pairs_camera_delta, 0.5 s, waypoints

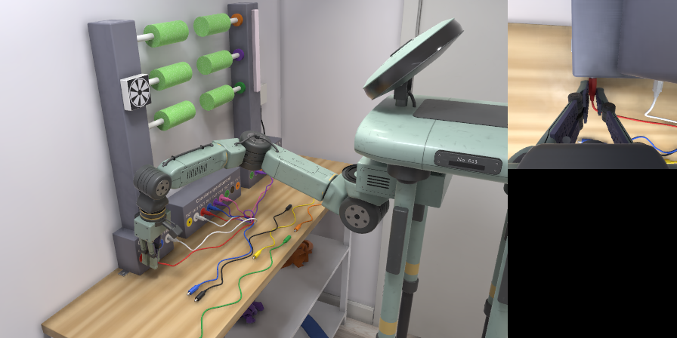R -271 240 1208, -11 85 51, 47 -41 78, 11. Base. Camera 753, -3 -92 -40

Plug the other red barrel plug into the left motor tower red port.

position x=-11 y=-2 z=+6 rotation rx=+0.6 ry=-0.3 rz=+1.5 grip=-11 | base forward=+0 left=+0 turn_left=+0.0
